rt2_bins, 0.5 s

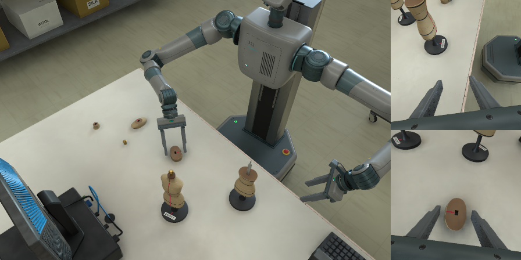R 630 -92 758, 37 48 -80, 79 -62 0, 78. L 487 489 853, 13 -54 -83, -97 -24 0, 67. Base. Camera 1288 579 2048, -49 -41 -77, -65 76 0

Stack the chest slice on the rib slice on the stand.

0 129 129 125 128 128 128 100 128 128 128 128 128 128 121 128 128 128
